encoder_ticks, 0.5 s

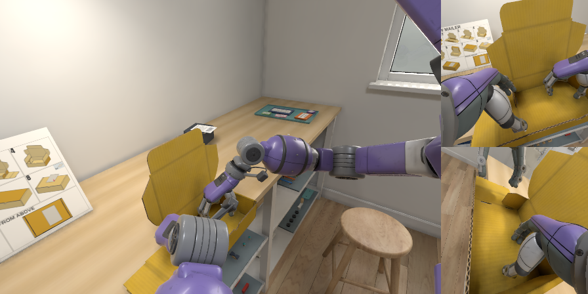R joints 83 29 -51 90 63 -68 -13, 574 -48 17, 0 0 -100, 55 84 0, 57, tips 15 9 124, 24 82 125, 7 81 125, -10 41 64. L joints 66 44 -36 124 38 -75 64, 531 110 88, 11 -41 -91, -99 -8 -8, 68, tips 15 -6 125, 21 -89 126, 4 -88 125, -12 -89 122. Torso joints 355. Base. Camera 231 350 516, 56 -69 -45, -79 -62 -4
2989,2380,1469,3071,2770,1272,1900,57,15,9,124,24,82,125,7,81,125,-10,41,64,2803,2547,1639,3455,2475,1197,2782,68,15,-6,125,21,-89,126,4,-88,125,-12,-89,122,355,0,0,2048

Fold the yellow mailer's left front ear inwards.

2977,2380,1465,3061,2768,1285,1889,56,15,13,124,24,83,125,7,82,125,-10,41,64,2719,2624,1694,3391,2610,1327,2693,68,15,-6,124,21,-89,126,4,-88,125,-12,-89,122,354,0,0,2048
